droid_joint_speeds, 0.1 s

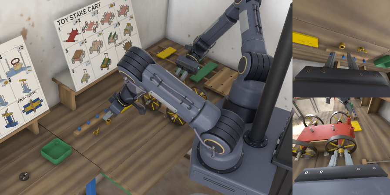R joints 57 52 17 95 24 56 -142, 408 -298 861, 17 82 -54, 98 -21 0, 19. L joints -5 63 14 99 -111 39 -69, 566 55 853, 54 3 -84, -5 100 0, 37. Torso joints 576. Base. Camera -80 1102 1967, 32 -70 -64, -89 -46 6

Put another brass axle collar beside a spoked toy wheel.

[-0.01, 0.00, 0.01, 0.01, 0.01, -0.02, 0.01, 1.00, 0.00, 0.00, 0.00, 0.00, 0.00, 0.00, 0.00, 0.66, 0.000, 0.000, 0.000, 0.00]
